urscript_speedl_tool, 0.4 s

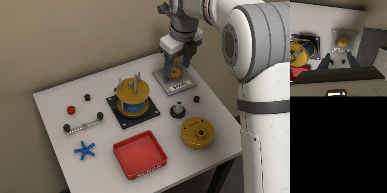R 110 679 670, 0 100 0, 79 0 61, 55. Camera 763, 2 77 64, 100 -3 0

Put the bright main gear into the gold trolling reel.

speedl(in_tool([0.057, 0.042, 0.051, -0.01, -0.01, 0.41]), a=5)
rq_move(126)
